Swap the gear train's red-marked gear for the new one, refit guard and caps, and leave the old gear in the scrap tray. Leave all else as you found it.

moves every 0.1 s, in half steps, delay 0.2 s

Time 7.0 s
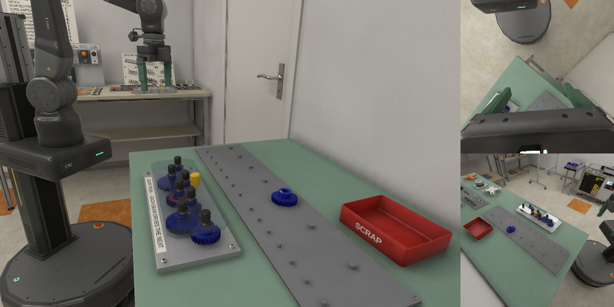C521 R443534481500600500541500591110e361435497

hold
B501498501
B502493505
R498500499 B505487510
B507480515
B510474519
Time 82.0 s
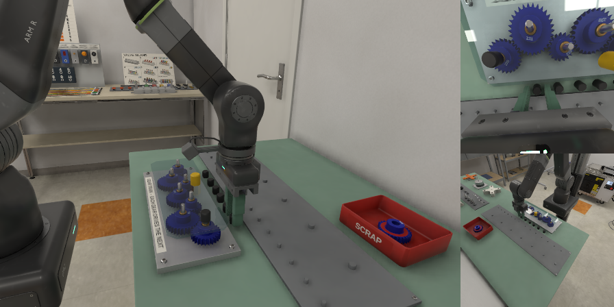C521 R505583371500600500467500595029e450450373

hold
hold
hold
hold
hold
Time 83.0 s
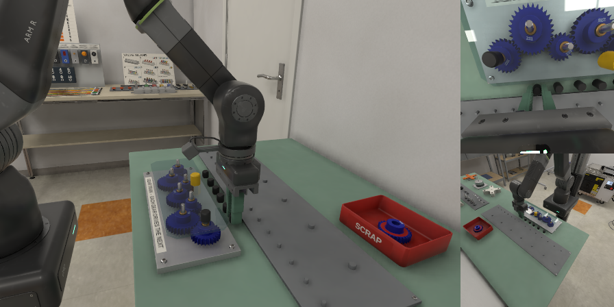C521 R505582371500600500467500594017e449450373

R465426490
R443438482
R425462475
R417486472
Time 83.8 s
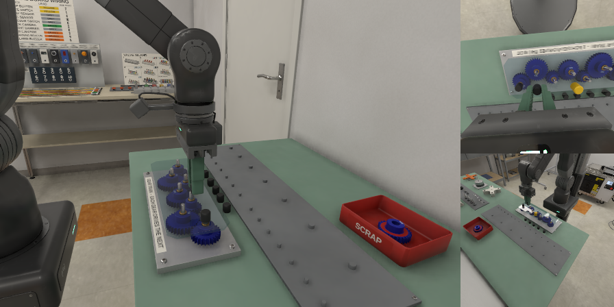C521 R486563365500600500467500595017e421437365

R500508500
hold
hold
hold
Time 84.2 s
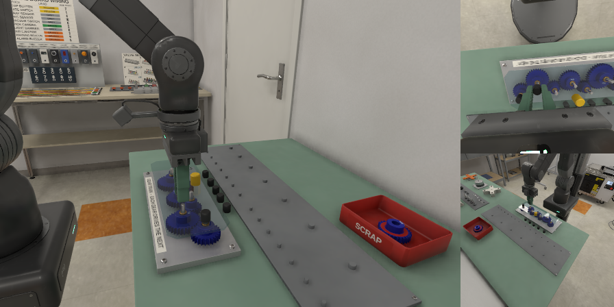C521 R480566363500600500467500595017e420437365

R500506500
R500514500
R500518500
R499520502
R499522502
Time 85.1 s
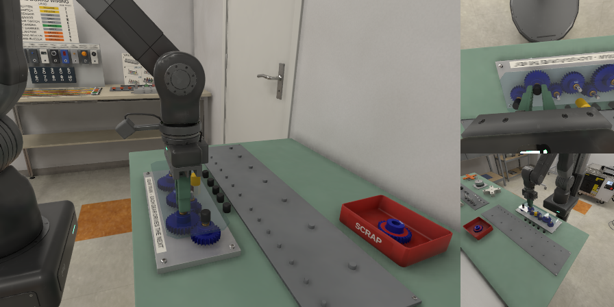C521 R481571363500600500467500594017e425439366

hold
hold
R498500499500500500512
hold
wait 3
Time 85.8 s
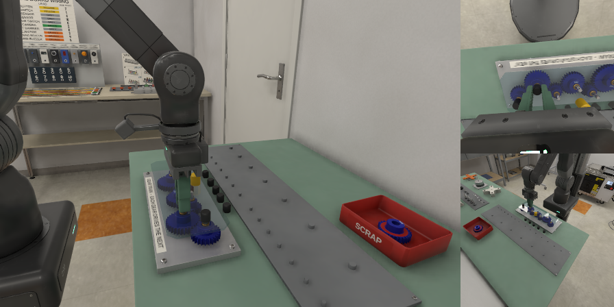C521 R481571363500600500467500594017e425439366

hold
hold
hold
R499488502
R499466502
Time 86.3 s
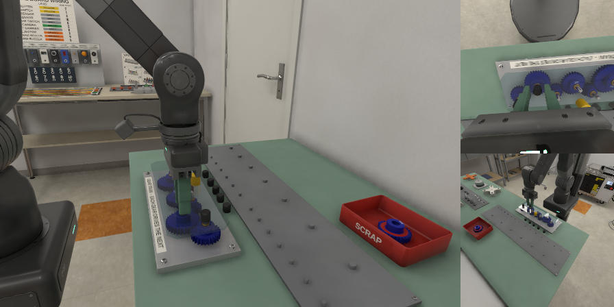C521 R480571363500600500467500595029e425439366

R513460513
R538472533
R557486551
R563496556
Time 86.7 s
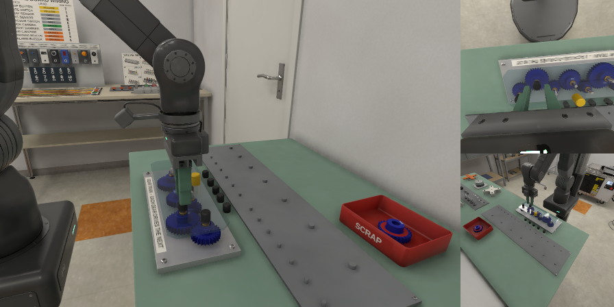C521 R481567363500600500467500595029e421437365

R560510553
R557526551
R544542541
R525552523
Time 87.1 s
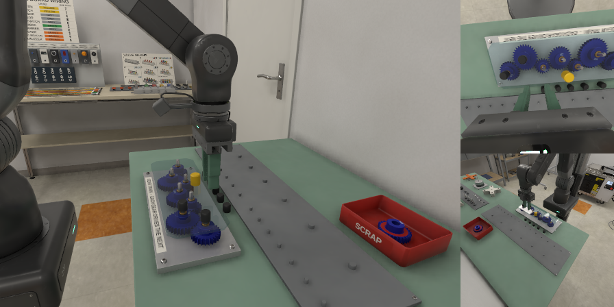C521 R494565376500600500467500594029e430440371

R511546509
R503530503
R497514500
hold
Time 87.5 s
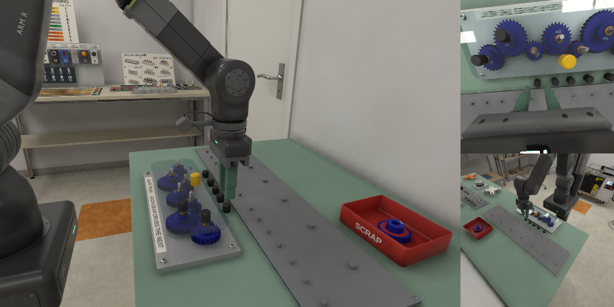C521 R501575382500600500467500595029e441446376

hold
hold
R498520499
R498538499
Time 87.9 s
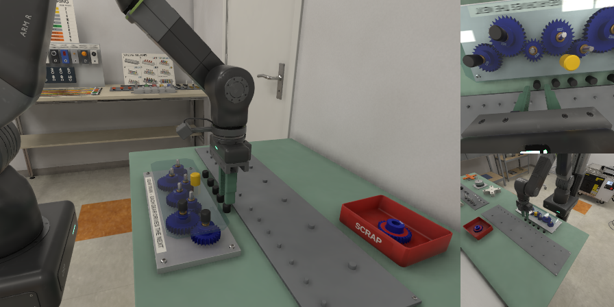C521 R501577382500600500467500594029e442447377

R500534500
R500516500
hold
hold
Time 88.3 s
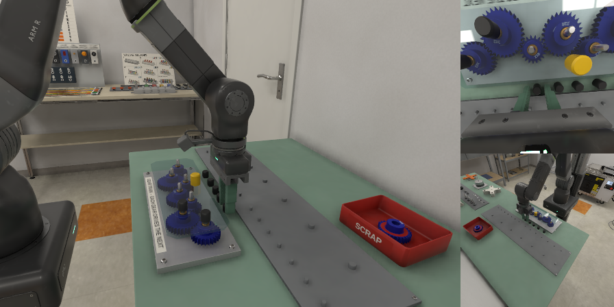C521 R501583382500600500467500594029e447449378

R497498500500500500471
hold
hold
hold
hold
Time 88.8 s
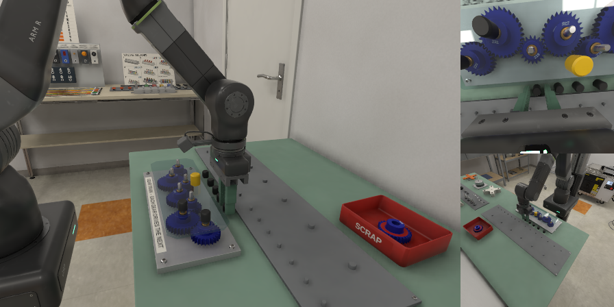C521 R501584382500600500467500595023e447450379

hold
R498496499
R498482499
R498464499
R491434498
R481414495
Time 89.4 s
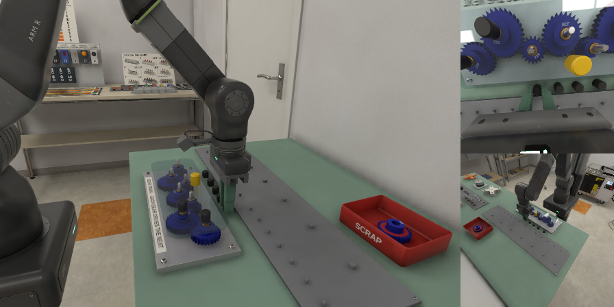C521 R501582382500600500467500594017e446449378

R454422484
R429446476
R423476474
R431502478
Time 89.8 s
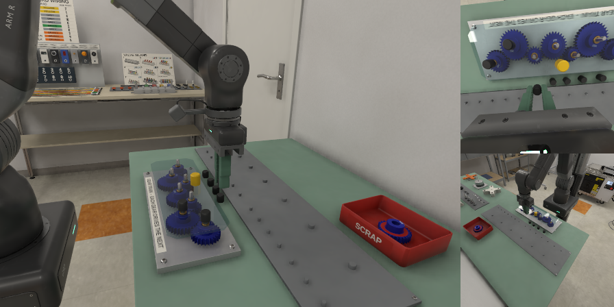C521 R496567380500600500467500594017e432442373

R459514487
R485514496
hold
R500502500
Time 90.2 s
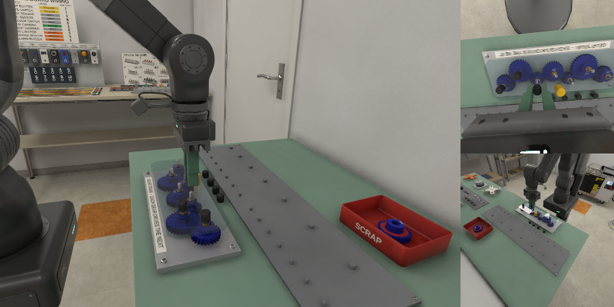C521 R483565375500600500467500595017e421438369

hold
hold
R500506500
R500514500
R500518500
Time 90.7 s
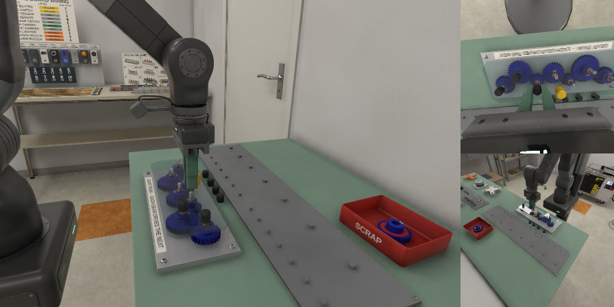C521 R483566375500600500467500594017e422438369

R500520500
R498522499
R498522499
R498508499
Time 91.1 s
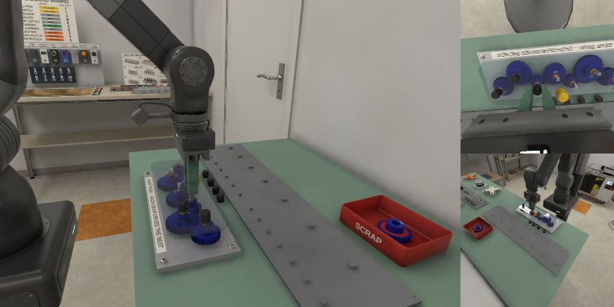C521 R483570375500600500467500594017e425439370

R500502500
R498500499
hold
hold
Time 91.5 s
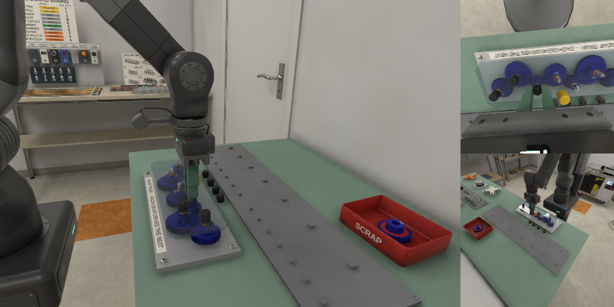C521 R483571375500600500467500595017e427439371

R498500499500500500512
hold
hold
hold
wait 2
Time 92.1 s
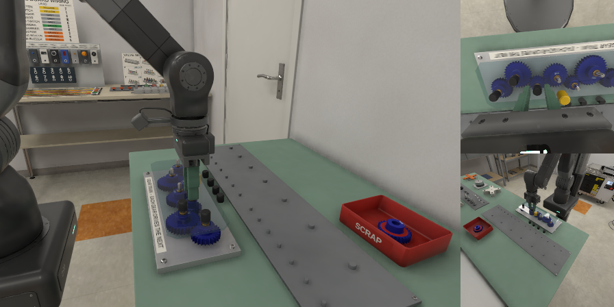C521 R483571375500600500467500594029e426439371

R500486500
R499466502
R513460518
R540472545
R560492566
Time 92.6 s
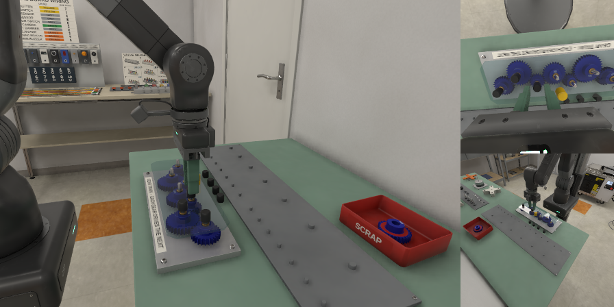C521 R483567376500600500467500595029e424438370

R563514571
R550536556
R526558528
R508556509
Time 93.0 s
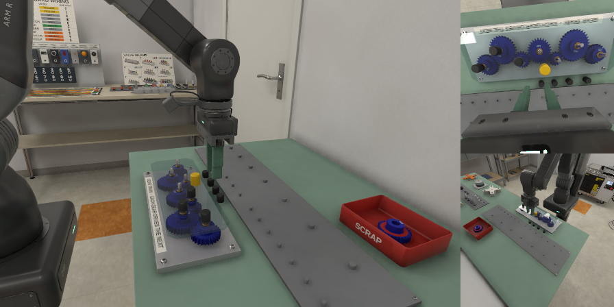C521 R495567390500600500467500594029e430441375

R500536503
R497516500
hold
hold
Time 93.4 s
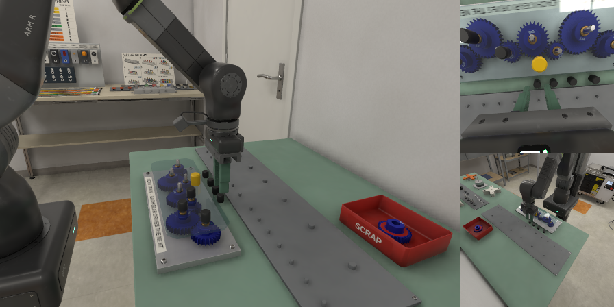C521 R498577392500600500467500594029e440446381

hold
R498520499
R498538499
R498532499
R500514500
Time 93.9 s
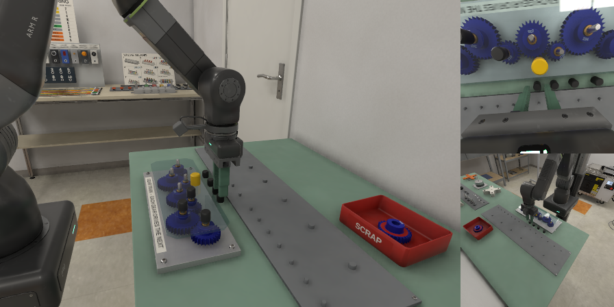C521 R497580392500600500467500594029e441447382

R498504499
hold
hold
R498498499500500500471
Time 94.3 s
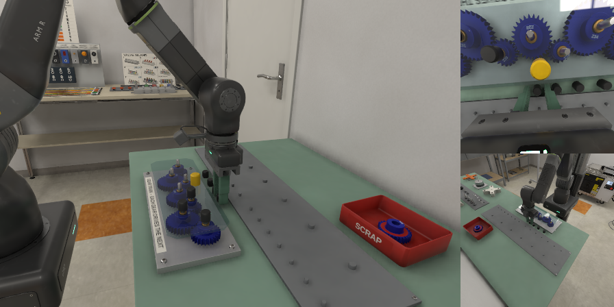C521 R497584392500600500467500594029e444449384

hold
hold
hold
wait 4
R500496500
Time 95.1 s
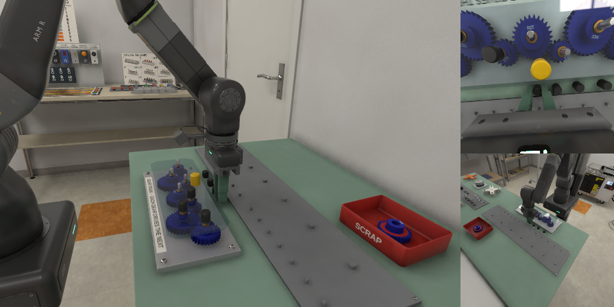C521 R497584392500600500467500594018e444449383

R500482500
R497464500
R491442498
R487424494
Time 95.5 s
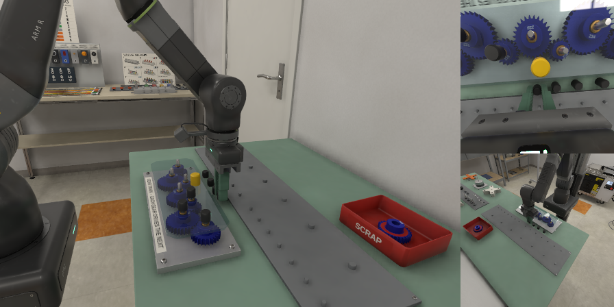C521 R498582392500600500467500594017e444449383

R470422489
R451432484
R432458479
R420484474
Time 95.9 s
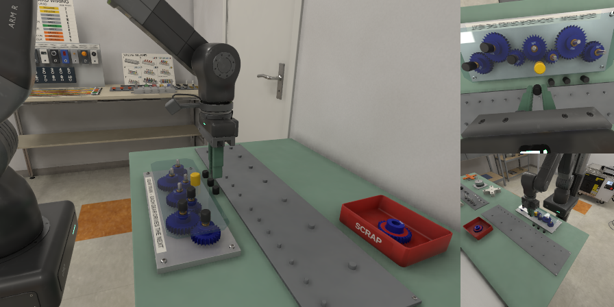C521 R493566390500600500467500594017e431442377

R426506477
R443518482500500500500
R469520491
R490516497
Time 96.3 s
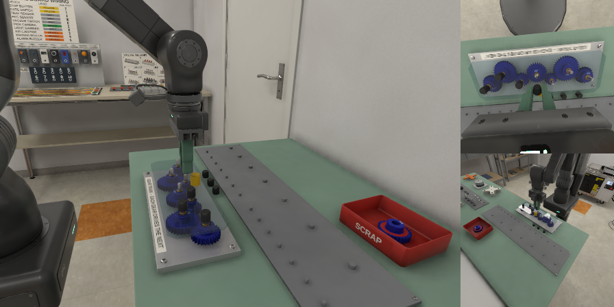C521 R479563386500600500467500595017e417437371

hold
hold
hold
R501506498
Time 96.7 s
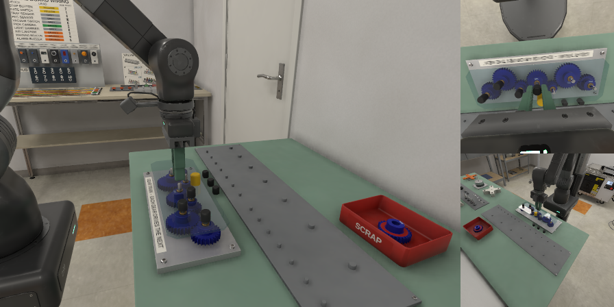C521 R475566385500600500467500594017e417437371

R501514498
R498518499
R498520499
R500522500
R500522500
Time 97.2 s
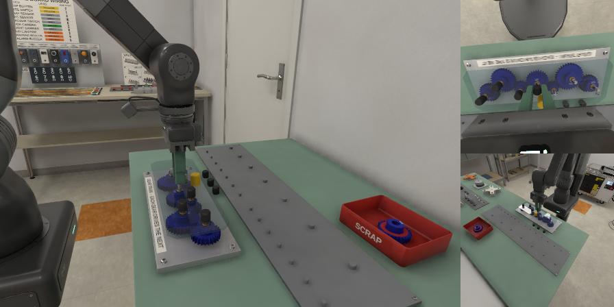C521 R475569384500600500467500594017e419438372

R500508500
R498502499
R498500499
hold
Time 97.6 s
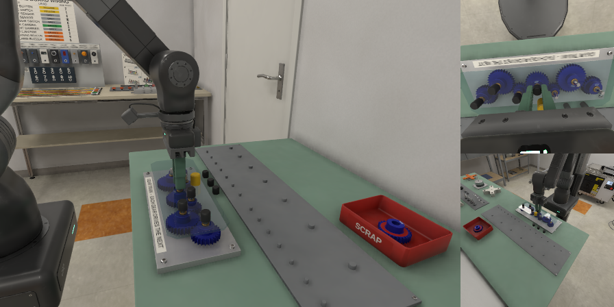C521 R475571385500600500467500594017e422438373

hold
R498500499500500500512
hold
hold
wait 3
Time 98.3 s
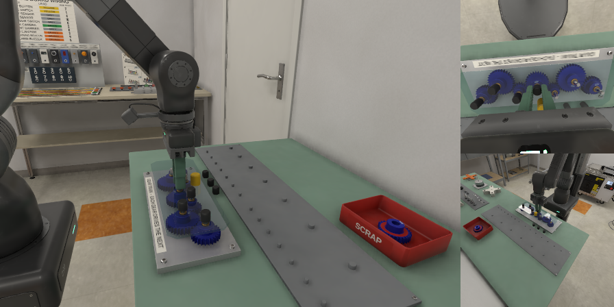C521 R475571385500600500467500594025e421438373

R500488500
R500466500
R511460512
R536470532
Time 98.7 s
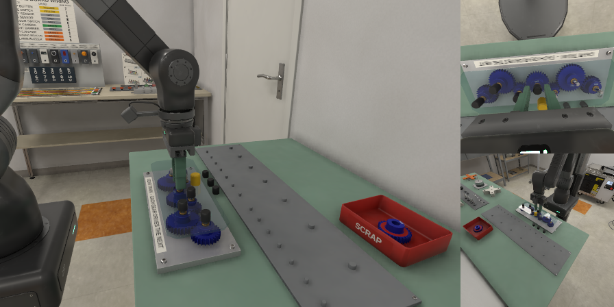C521 R475570385500600500467500594029e421438373

R555486547
R560498550
R555512549
R550528546
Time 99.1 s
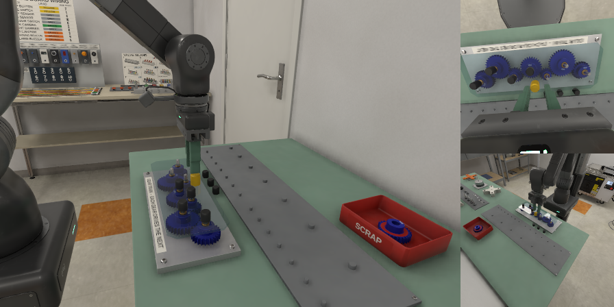C521 R484564392500600500467500595029e421438374

R539542534
R523550519
R509544508
R503530503
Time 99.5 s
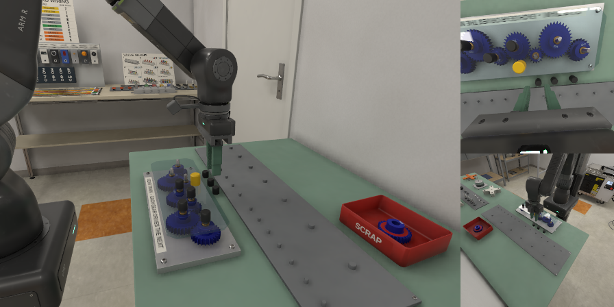C521 R493570400500600500467500595029e433444382

R497514500
hold
R498500499
hold
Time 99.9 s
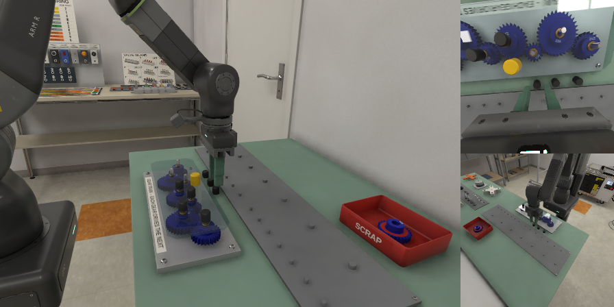C521 R494577402500600500467500594029e438447385

hold
R498518499
R498538499
R498534499
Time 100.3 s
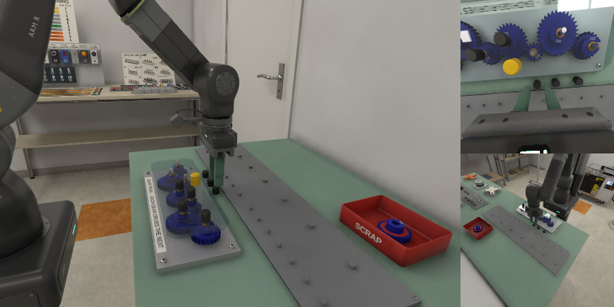C521 R495578402500600500467500594029e438447385

R498516499
hold
hold
R498498499500500500471
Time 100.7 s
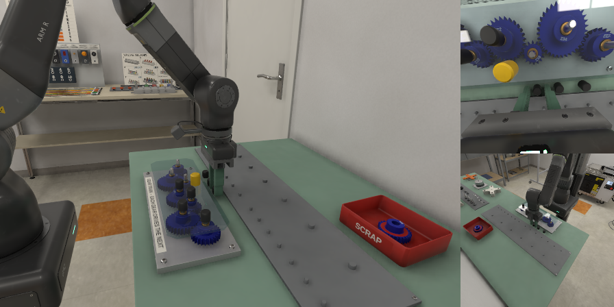C521 R494584401500600500467500594029e442450388

hold
hold
hold
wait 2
R497496500
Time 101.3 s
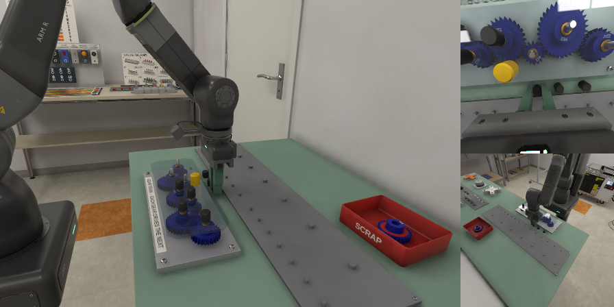C521 R494584401500600500467500594017e442450388

R497482500
R498464499500502500500
R497446497500512500500
R493434497500524500500
R479432494500528500500
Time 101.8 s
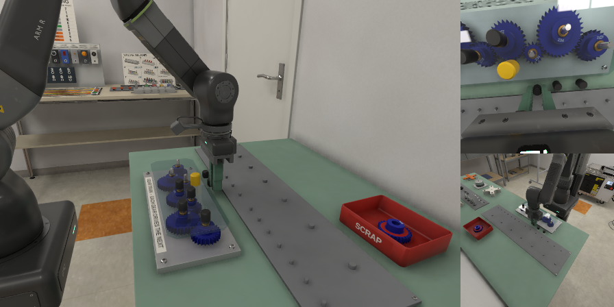C521 R494580401500600500468500595017e440448387

R466436488500530500500
R448456481500530500500
R437480480500530500500
R439500480500526500500
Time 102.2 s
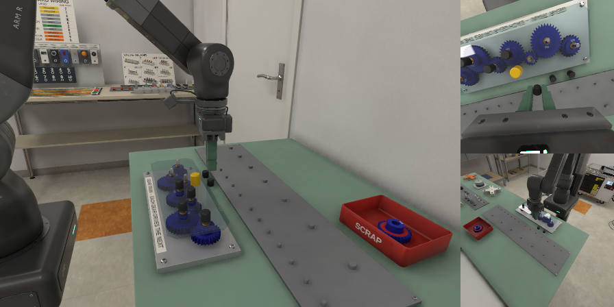C521 R490566400500600500487500599017e428441380

R451510484500522500500
R472512490
R490512497
R498508499
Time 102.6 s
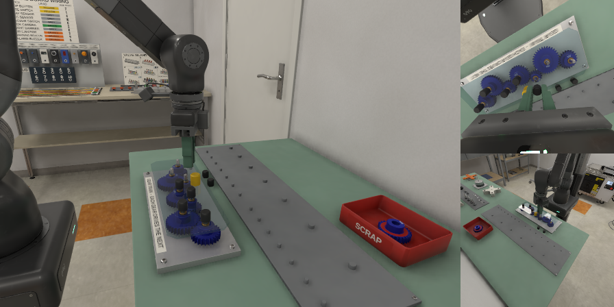C521 R479564396501600500505500600017e419438375

hold
hold
R500506500500502500500
R500514500
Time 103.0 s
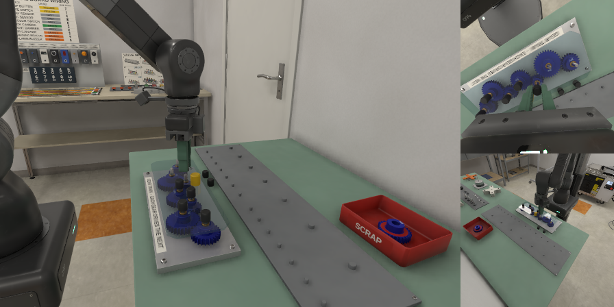C521 R477566396500600500508500600017e419438375

R500518500
R500520500
R498522499
R498522499
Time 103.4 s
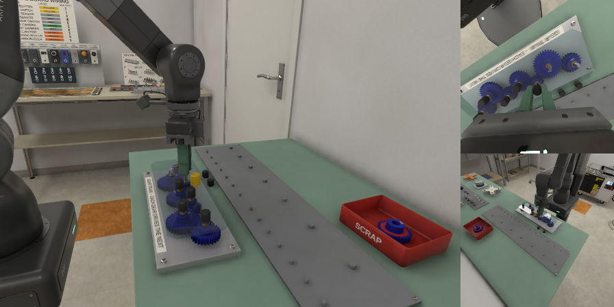C521 R477569396500600500509500600017e421439377

R498508499
R498500499
hold
hold
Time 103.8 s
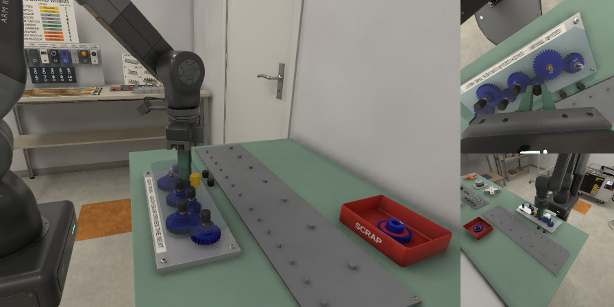C521 R477571396501600500509500600017e423439378

R498500499500500500512
hold
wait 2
R500498500
R500498500
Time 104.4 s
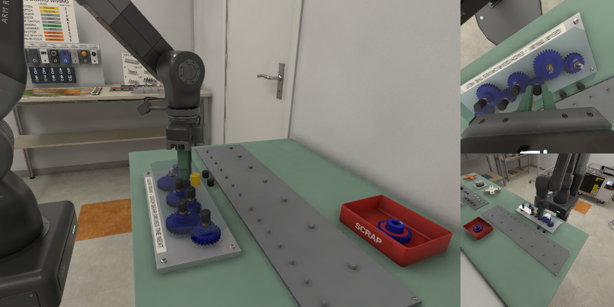C521 R477571395500600500509500600029e423440378

R500496500
R498478499
R502458501500498500500
R515452517500486500500
R530460537500476500500
